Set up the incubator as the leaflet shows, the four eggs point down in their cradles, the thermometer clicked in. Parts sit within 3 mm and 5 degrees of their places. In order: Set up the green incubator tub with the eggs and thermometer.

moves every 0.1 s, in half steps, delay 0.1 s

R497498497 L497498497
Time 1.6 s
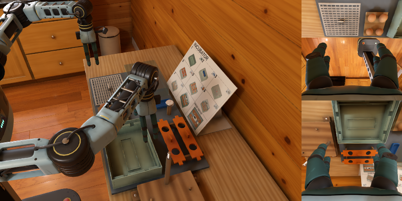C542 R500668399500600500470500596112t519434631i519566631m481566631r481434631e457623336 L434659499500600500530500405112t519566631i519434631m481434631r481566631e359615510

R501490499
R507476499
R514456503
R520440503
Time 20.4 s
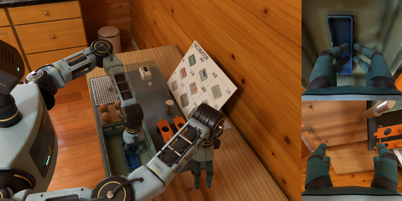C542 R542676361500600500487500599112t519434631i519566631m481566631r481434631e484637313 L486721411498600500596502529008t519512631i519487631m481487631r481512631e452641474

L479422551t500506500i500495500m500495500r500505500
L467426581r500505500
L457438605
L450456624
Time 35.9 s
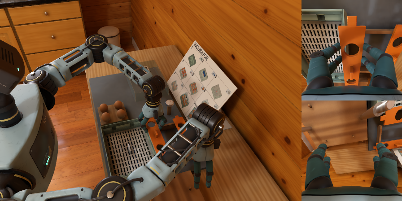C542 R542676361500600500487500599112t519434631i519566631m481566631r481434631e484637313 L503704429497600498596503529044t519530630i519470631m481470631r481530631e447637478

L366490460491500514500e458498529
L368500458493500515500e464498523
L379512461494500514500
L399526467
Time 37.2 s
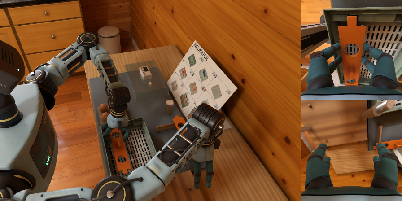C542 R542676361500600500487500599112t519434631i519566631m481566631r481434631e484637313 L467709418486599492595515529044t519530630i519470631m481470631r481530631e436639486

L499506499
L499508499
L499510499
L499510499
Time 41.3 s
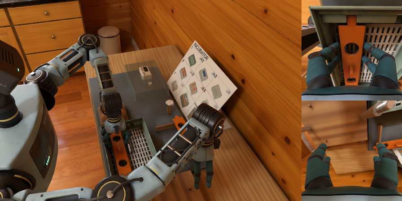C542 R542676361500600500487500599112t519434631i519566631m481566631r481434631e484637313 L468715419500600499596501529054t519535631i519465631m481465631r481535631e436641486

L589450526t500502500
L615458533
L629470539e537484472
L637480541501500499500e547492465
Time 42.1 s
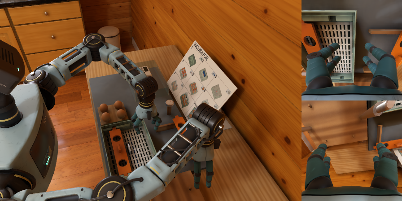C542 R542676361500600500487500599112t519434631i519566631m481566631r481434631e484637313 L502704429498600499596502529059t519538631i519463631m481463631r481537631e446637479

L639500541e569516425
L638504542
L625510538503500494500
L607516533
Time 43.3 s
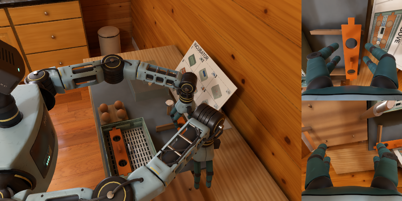C542 R542676361500600500487500599112t519434631i519566631m481566631r481434631e484637313 L542709441500600500596500529059t519538631i519463631m481463631r481538631e465646452

L496512499
L496524499
L494538500
L494546500t500494500i500506500m500506500r500494500
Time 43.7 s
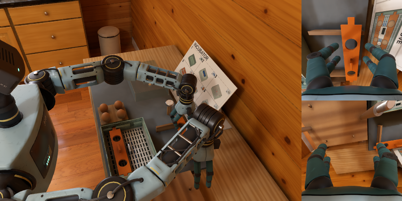C542 R542676361500600500487500599112t519434631i519566631m481566631r481434631e484637313 L542711440500600500596500529059t519538631i519463631m481463631r481538631e465646452

L496542499t500498500i500503500m500503500r500497500
L496534499t500493499i500512499m500512499r500488499
L496520499t500495500i500505500m500505500r500495500
Lt500495500i500505500m500505500r500500501
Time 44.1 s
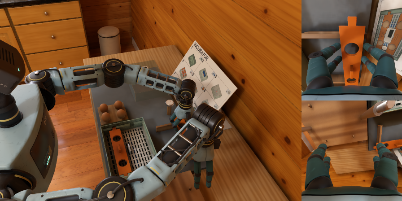C542 R542676361500600500487500599112t519434631i519566631m481566631r481434631e484637313 L541718441500600500596500529047t519532631i519469631m481469631r481532631e466650451

Li500506500m500506500r500494500
L497504500501498501500t500490498i500516497m500516497r500482496
Lt500483496i500525493m500525493r500472492
Lt500483495i500527491m500527491r500472491
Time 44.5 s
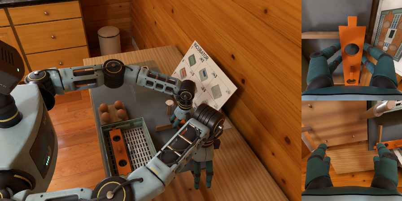C542 R542676361500600500487500599112t519434631i519566631m481566631r481434631e484637313 L541718441500600500596500529045t519531631i519470631m481470631r481531631e466650451

L496502499500500500500
L493494498t500484496
L489482497
L472466491
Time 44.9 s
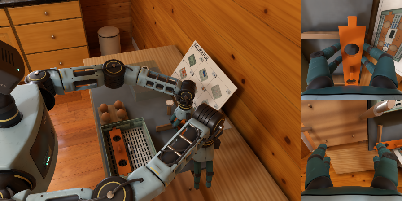C542 R542676361500600500487500599112t519434631i519566631m481566631r481434631e484637313 L541718441500600500596500529044t519530630i519470631m481470631r481530631e466650450

L445454483500500497500
L417450475500500494500
L393452470500500492500
L379456464499500490500
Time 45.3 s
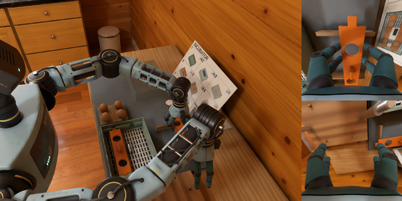C542 R542676361500600500487500599112t519434631i519566631m481566631r481434631e484637313 L533712438502600501596497529044t519530630i519470631m481470631r481530631e461645461

L373460461499500490500
L371466461499500490500e428466569
L369470460499500490500e432476560
L372476460499500490500e437482550
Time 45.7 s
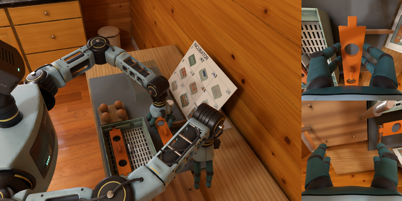C542 R542676361500600500487500599112t519434631i519566631m481566631r481434631e484637313 L514706432510599502595490529044t519530630i519470631m481470631r481530631e449638476

L373484461499500490500
L385498464500500492500
L404514470
L431526478
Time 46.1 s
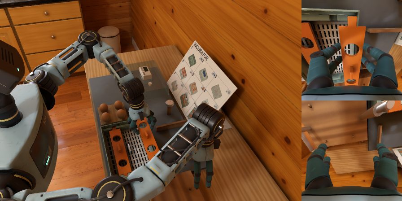C542 R542676361500600500487500599112t519434631i519566631m481566631r481434631e484637313 L494704427517599502594484530044t519530630i519470631m481470631r481530631e439636484

L459532487
L479528493
hold
hold
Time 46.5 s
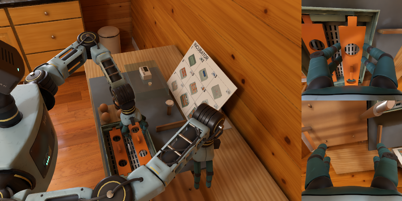C542 R542676361500600500487500599112t519434631i519566631m481566631r481434631e484637313 L488709425516599502594484530044t519530630i519470631m481470631r481530631e437638486

hold
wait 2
L499500499
L499504499
L499508499
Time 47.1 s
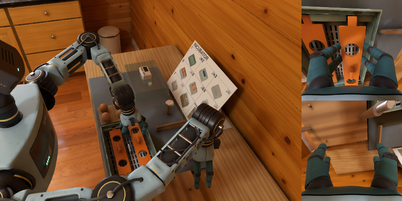C542 R542676361500600500487500599112t519434631i519566631m481566631r481434631e484637313 L488709425516599501594484530044t519530630i519470631m481470631r481530631e437639486

L499510499497500500500
L499510499
L499510499
L497510500
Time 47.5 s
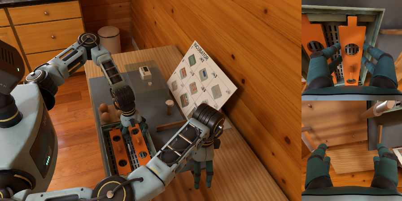C542 R542676361500600500487500599112t519434631i519566631m481566631r481434631e484637313 L488711425516599501594485530044t519530630i519470631m481470631r481530631e437639486

L497508503
L497508506503500500500
L497508503507500502500
L497508500
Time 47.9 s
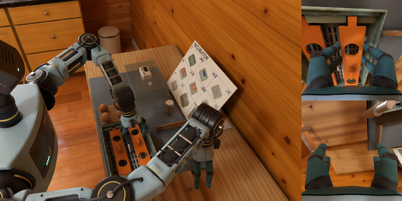C542 R542676361500600500487500599112t519434631i519566631m481566631r481434631e484637313 L488713425516599501594485530044t519530630i519470631m481470631r481530631e437640486

L499506496506500503500
hold
L493502496
L493502496499500504500
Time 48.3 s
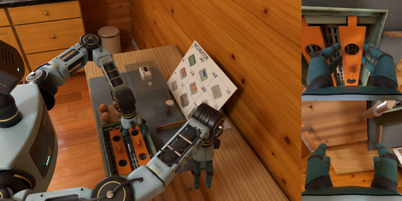C542 R542676361500600500487500599112t519434631i519566631m481566631r481434631e484637313 L488714425514599504594485529044t519530630i519470631m481470631r481530631e439640485

L494500497496500513500
L499500499493500518500
L501500499491500522500
L501502499493500521500
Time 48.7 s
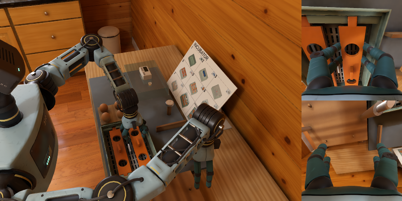C542 R542676361500600500487500599112t519434631i519566631m481566631r481434631e484637313 L487714425508600502595492530044t519530630i519470631m481470631r481530631e439640484

L500506500e513498490
L499508499
L499510499
L499508499
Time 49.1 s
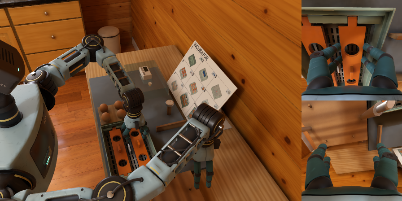C542 R542676361500600500487500599112t519434631i519566631m481566631r481434631e484637313 L487716425500600499595500530044t519530630i519470631m481470631r481530631e441640483

hold
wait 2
Lt500488498i500520494m500520494r500479494
Lt500496500i500507499m500507499r500493499
Lt500501500i500499500m500499500r500501500
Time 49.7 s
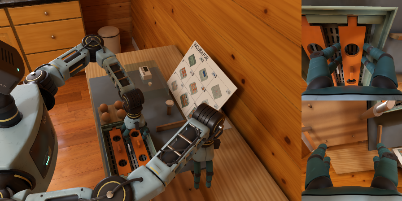C542 R542676361500600500487500599112t519434631i519566631m481566631r481434631e484637313 L487716425500600499595500530045t519531630i519470631m481469631r481531631e441640483

Lt500503500i500497500m500497500r500503500
Lt500503500i500497500m500497500r500503500
hold
Li500498500m500498500r500502500
L499498499i500498500m500498500
L499496499t500501500
L499484499
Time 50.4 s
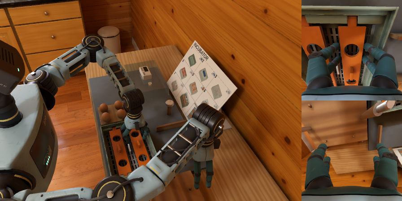C542 R542676361500600500487500599112t519434631i519566631m481566631r481434631e484637313 L487717425500600499595500530052t519534630i519466631m481466631r481535631e441641483

L497468503
L488450517
L478438535t500495500i500505500m500505500r500495500
L462444564
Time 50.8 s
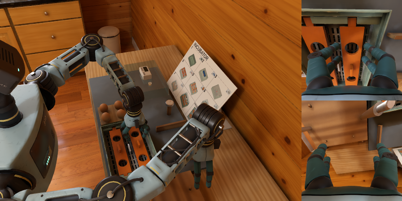C542 R542676361500600500487500599112t519434631i519566631m481566631r481434631e484637313 L487713426500600499595500530053t519535630i519465631m481465631r481535631e440639484

L450454587t500495500i500505500m500505500r500495500
L442470604501500501500t500499500m500502500
L439482609t500493499i500511498m500511498r500489498
L437492611t500498500i500504499m500504499r500496499
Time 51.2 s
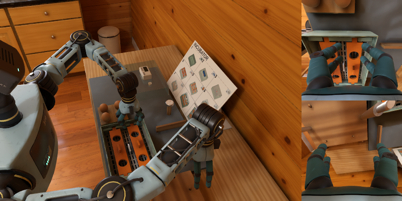C542 R542676361500600500487500599112t519434631i519566631m481566631r481434631e484637313 L481705438501600499595500530044t519530630i519470631m481470631r481530631e426640491

L439500606t500492499i500512498m500512498r500488498
L445512592t500502501i500496501m500497501r500503501
L455520574
L469526549
